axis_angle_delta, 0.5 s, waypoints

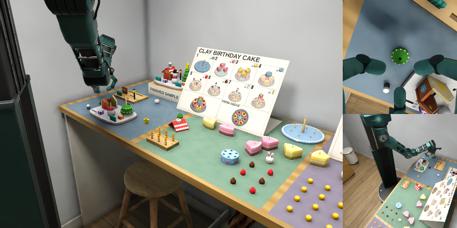R 151 528 63, 0 0 -100, 50 -86 0, 44, tips 0 -30 137, 26 15 136, -26 15 137. Base. Camera 100 -760 498, 27 87 -41, 96 -29 0

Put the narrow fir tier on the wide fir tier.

position: 0.0 0.0 -6.6; rotation: 0.09 -0.08 -0.99 3.3; gripper: 4.3; thumb: 0.0 0.1 0.0; index: 0.0 0.0 0.0; middle: 0.0 0.0 0.0
base: 0.0 0.0 0.0
